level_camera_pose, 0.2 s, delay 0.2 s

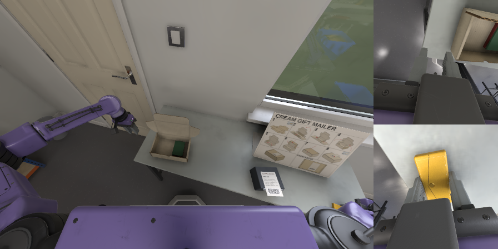R 792 755 -5, 0 100 0, 42 0 91, 45. L -299 595 371, 13 99 -2, 97 -13 -18, 29. Base. Head 0 55. Camera 770, 0 82 57, 100 0 0
R698689249500600500542500591045 L425649343513599498597487482029 B500500500 E500500

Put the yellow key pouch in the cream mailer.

R697681249499600500542501591042
